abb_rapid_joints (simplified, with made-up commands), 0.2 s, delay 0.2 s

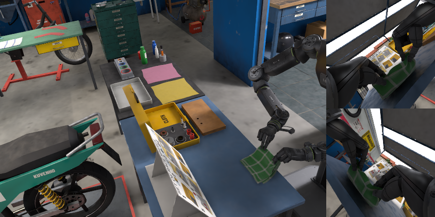R joints 43 39 -95 112 -50 -55 104, 478 -20 61, 65 31 -69, 63 29 72, 0, tips 15 26 105, 22 39 105, 6 38 105, -9 36 47, -18 35 43. L joints 22 44 -69 114 -55 -42 97, 480 71 58, 67 -28 -69, -64 26 -72, 0, tips 11 -34 106, 21 -46 107, 0 -46 107, -8 -34 48, -18 -34 43. Torso joints 739. Base. Camera 1155 723 993, -23 -79 -57, -93 35 -12
T_ROB_R: MoveAbsJ [43.5,39.4,-94.5,112.2,-50.1,-55.3,104.0], v10, fine, tool0;
T_ROB_R: g_MoveTo 0.0;
T_ROB_R: Set_thumb [14.7,26.2,104.9];
T_ROB_R: Set_index [21.9,39.2,104.6];
T_ROB_R: Set_middle [6.2,38.3,105.3];
T_ROB_R: Set_ring [-8.5,35.6,46.8];
T_ROB_R: Set_little [-18.4,35.3,42.6];
T_ROB_L: MoveAbsJ [21.6,44.4,-68.8,113.9,-54.8,-42.3,97.0], v10, fine, tool0;
T_ROB_L: g_MoveTo 0.0;
T_ROB_L: Set_thumb [10.8,-33.7,105.8];
T_ROB_L: Set_index [20.6,-46.1,106.7];
T_ROB_L: Set_middle [0.4,-45.6,106.9];
T_ROB_L: Set_ring [-8.4,-34.2,48.1];
T_ROB_L: Set_little [-18.0,-34.3,43.2];
Set_torso [738.6];
Set_base [0.0,0.0,0.0];

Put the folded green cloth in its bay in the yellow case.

T_ROB_R: MoveAbsJ [61.9,43.4,-93.8,117.2,-15.4,-47.6,88.7], v400, fine, tool0;
T_ROB_R: Set_thumb [14.4,47.0,97.7];
T_ROB_R: Set_index [17.1,30.5,101.0];
T_ROB_R: Set_middle [3.8,29.8,99.8];
T_ROB_R: Set_ring [-8.6,36.5,46.9];
T_ROB_R: Set_little [-17.9,34.5,43.2];
T_ROB_L: MoveAbsJ [40.2,42.9,-71.1,120.1,-15.6,-53.8,74.5], v400, fine, tool0;
T_ROB_L: Set_thumb [15.2,-59.6,96.3];
T_ROB_L: Set_index [17.0,-32.2,102.2];
T_ROB_L: Set_middle [4.8,-34.0,100.4];
T_ROB_L: Set_ring [-8.4,-35.2,47.1];
T_ROB_L: Set_little [-17.7,-34.5,42.8];
Set_base [-0.2,-0.1,0.0];
